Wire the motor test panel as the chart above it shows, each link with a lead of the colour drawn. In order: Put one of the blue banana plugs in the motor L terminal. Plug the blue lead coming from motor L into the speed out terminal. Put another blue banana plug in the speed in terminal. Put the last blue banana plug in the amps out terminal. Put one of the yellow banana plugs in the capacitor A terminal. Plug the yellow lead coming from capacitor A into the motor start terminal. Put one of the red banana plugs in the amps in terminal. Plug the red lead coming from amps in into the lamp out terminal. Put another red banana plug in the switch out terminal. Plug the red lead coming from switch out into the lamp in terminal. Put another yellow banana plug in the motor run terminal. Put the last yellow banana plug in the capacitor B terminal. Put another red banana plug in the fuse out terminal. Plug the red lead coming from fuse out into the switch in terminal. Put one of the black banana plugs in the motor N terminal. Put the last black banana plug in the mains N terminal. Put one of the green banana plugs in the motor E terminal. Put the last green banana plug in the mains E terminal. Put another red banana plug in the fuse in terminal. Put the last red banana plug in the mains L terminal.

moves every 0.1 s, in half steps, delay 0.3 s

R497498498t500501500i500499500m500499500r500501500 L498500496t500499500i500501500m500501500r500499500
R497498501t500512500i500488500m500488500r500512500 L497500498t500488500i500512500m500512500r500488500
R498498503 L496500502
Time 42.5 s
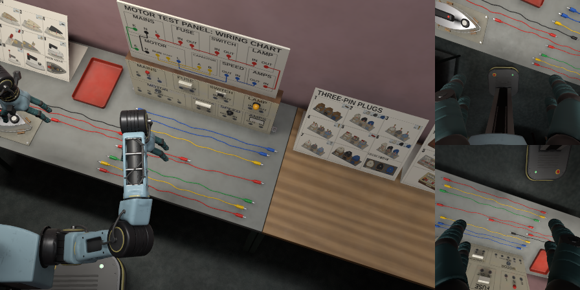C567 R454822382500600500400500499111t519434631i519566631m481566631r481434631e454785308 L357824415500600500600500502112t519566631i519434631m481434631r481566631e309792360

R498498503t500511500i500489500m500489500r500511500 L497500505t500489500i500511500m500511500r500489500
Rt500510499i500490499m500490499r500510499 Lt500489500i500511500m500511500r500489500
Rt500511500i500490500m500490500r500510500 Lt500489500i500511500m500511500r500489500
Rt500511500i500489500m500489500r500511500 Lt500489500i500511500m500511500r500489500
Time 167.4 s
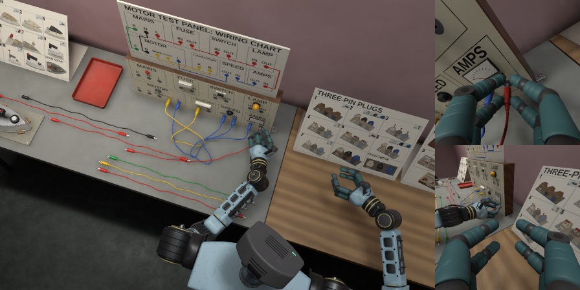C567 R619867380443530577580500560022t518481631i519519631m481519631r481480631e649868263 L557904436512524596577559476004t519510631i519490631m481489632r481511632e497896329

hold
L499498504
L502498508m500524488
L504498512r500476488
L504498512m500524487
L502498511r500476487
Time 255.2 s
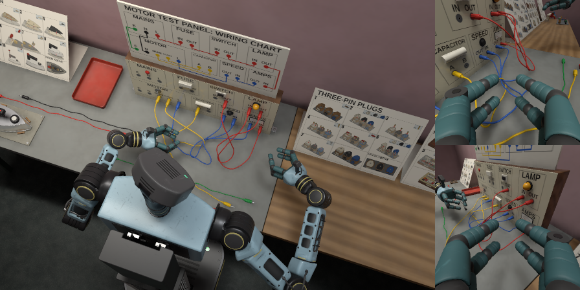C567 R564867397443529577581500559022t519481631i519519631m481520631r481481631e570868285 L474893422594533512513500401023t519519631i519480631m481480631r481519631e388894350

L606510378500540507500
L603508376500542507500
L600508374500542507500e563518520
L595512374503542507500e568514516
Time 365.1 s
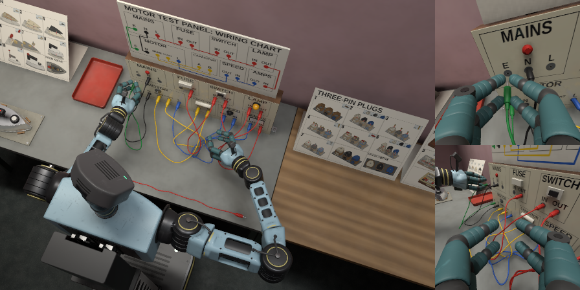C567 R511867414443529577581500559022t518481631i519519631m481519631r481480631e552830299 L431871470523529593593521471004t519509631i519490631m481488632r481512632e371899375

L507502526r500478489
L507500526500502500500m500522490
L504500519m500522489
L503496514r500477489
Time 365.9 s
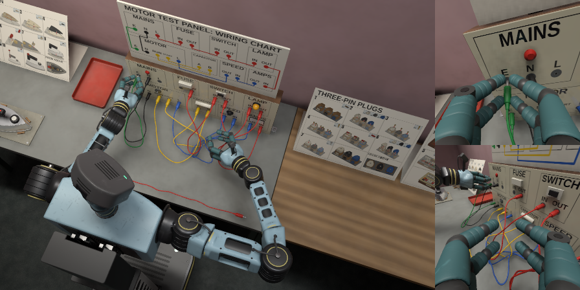C567 R511867415443529577581500559022t518481631i519519631m481519631r481480631e552830299 L433872476524528593593521470004t519509631i519490631m481489632r481511632e374898379

hold
L499498504m500524488r500476487
hold
Lr500475487
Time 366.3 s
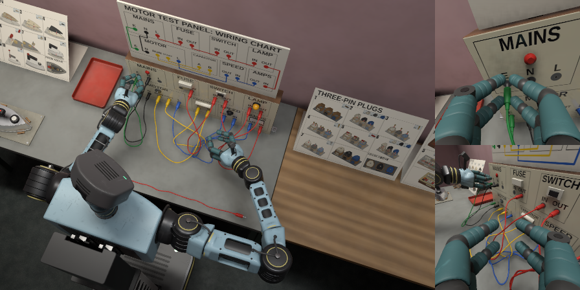C567 R511867414443529577581500559022t519481631i519519631m481519631r481480631e552830299 L433871477524529593593521470004t519509631i519490631m481489632r481511632e375897381

Lm500524487
L499500504m500525487
L502498508
L502498511r500474486
L501498513
L501498513501500498500m500526486
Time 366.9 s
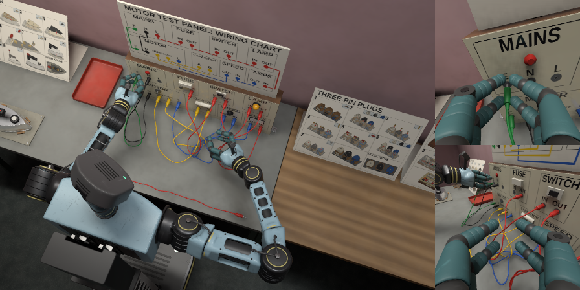C567 R511867414443529577581500559022t519481631i519519631m481519631r481480631e553830299 L433871477524529593593521470004t519509631i519490631m481489632r481511632e375897381

L503500517
L502502518r500473486e500496514
L503502521r500473485e499494516
L505504522m500526486
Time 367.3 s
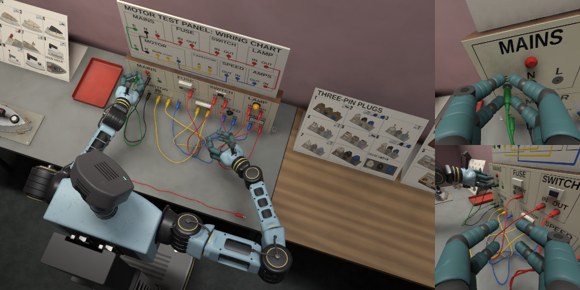C567 R511867414443529577581500559022t519481631i519519631m481519631r481480631e552830299 L434870478524529593593521470004t519509631i519490631m481489632r481511632e376897382

hold
Lm500527486r500473485
Lm500527485
Lr500472485
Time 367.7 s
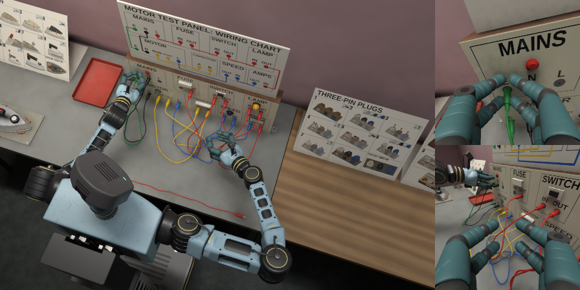C567 R511867414443529577581500559022t519481631i519519631m481519631r481480631e553830299 L434870480523529593593521470004t519509631i519490631m481489631r481511631e376896384

Lm500528485
L501502510
L499500502
L497500498t500512500i500488500m500517489r500483488
L498500499500500500500t500517500i500484500m500510491r500490490
Lm500508491r500493491
Lm500505493r500495493
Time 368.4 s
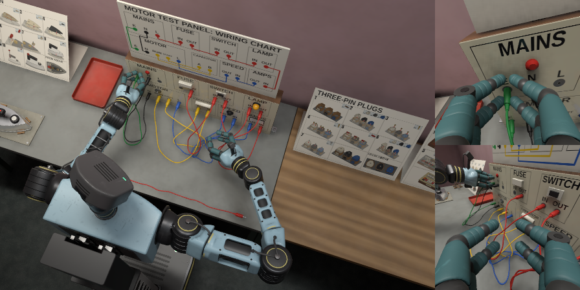C567 R511867414443529577581500559022t519481631i519519631m481519631r481480631e552830299 L434870479523529593593521470004t519509631i519490631m481489631r481511631e376896384

L496498495m500503495r500497495
Lm500501497r500500498
Lm500499499r500502500
Lm500497501r500504501
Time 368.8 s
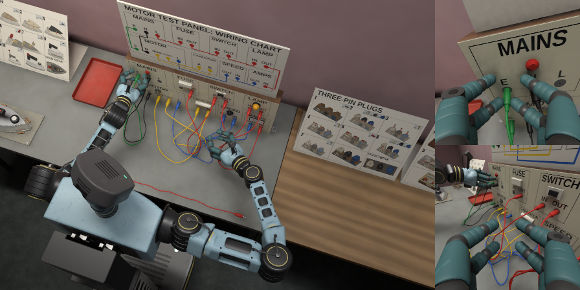C567 R511867415443529577581501559022t519481631i519519631m481519631r481480631e552830299 L434871480523529593593521470033t519525631i519476631m481488628r481512628e376896384

Lm500494502r500507502
L498500496m500490504r500508503
L494496487m500490504r500509503
L489488469r500509504
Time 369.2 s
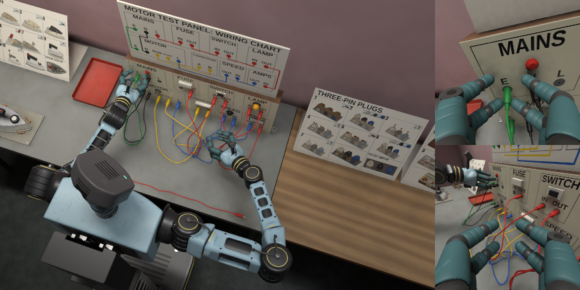C567 R511867414443529577581500559022t519481631i519519631m481519631r481480631e552830299 L434870479524529593593521470036t519526631i519474631m481486626r481513626e376896383

L480476454499510497500m500495502r500508503
L469460439497528493500e435500486
L462456441497546491500r500502501e400490496
L458460455495558489500
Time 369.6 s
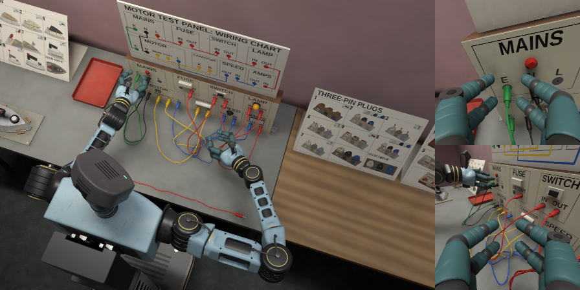C567 R511867415443529577580501559022t519481631i519519631m481519631r481480631e552830299 L434870477524529593593521470036t519526631i519474631m481476630r481522629e375897382

L459474475493564488500r500499500
L461486491492568490500
L460502500491568489500t500494500i500505500m500504500r500495500
L455518504491566489500r500495500
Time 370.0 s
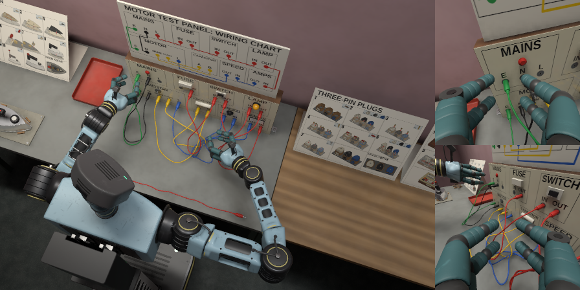C567 R511867414443529577580500559022t519481631i519519631m481519631r481480631e552830299 L429864468544530585585516450037t519526631i519474631m481474631r481527631e361896380

L448536492491564489500m500505500r500495500
L444556468489562491500t500497500i500504500m500504500r500496500e452474475
L448566437491552492500t500493498i500509497m500509498r500490497e473498451
L457564412494536494500t500499500i500502500m500502500r500498500
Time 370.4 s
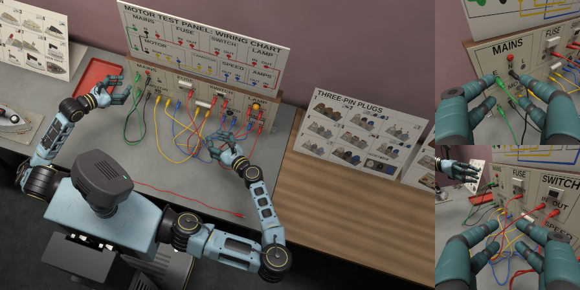C567 R511867415443529577580500559022t519481631i519519631m481519631r481480631e552830299 L423864466575531559560508420030t519523631i519477631m481476631r481524631e341886382

L468552410497520498500
L480534425r500503501
L489520452
hold
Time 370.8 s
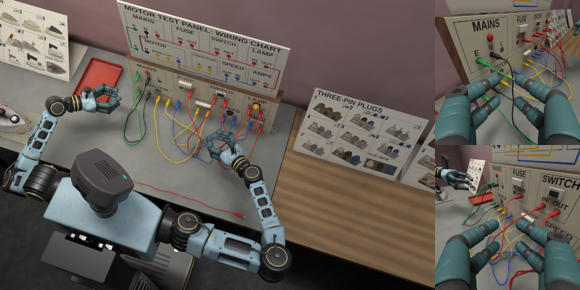C567 R511867415443529577580500559022t519481631i519519631m481519631r481480631e552830299 L415875457590529532533501405018t519517630i519483630m481483630r481516630e334884375

L498504492
hold
hold
hold
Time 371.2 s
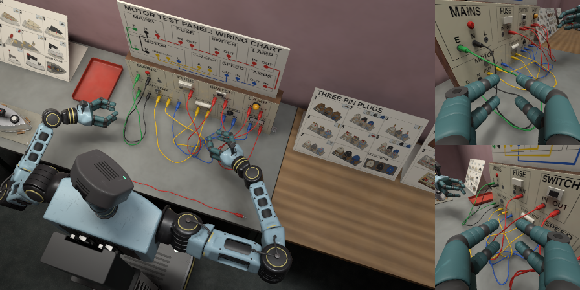C567 R511867414443529577581500559022t519481631i519519631m481519631r481480631e553830299 L413879447591529528529500404022t519519631i519481631m481481631r481519631e332885365

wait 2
R491504499500498500500
R472516498496490499500
R442532498491480499500
R408552494488468497500
